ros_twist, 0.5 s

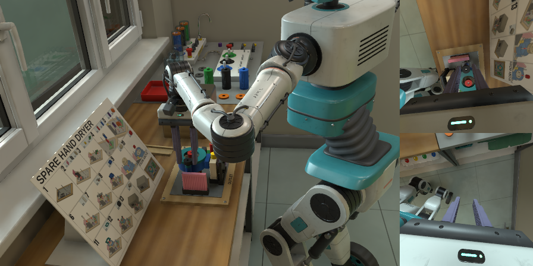R 330 -341 211, 0 0 -100, 26 -96 0, 40. L 242 437 116, -2 4 -100, 83 57 0, 34. Base. Camera -515 1074 764, 64 -59 -50, -71 -70 -8

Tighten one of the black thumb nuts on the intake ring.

right_twist: {linear: {x: 0.000, y: 0.000, z: 0.000}, angular: {x: 0.00, y: 0.00, z: 0.00}}
right_gripper: {position: 0.040}
left_twist: {linear: {x: 0.001, y: -0.001, z: 0.000}, angular: {x: -0.06, y: -0.03, z: 0.00}}
left_gripper: {position: 0.014}
cmd_vel: {linear: {x: 0.000, y: 0.000}, angular: {z: 0.000}}
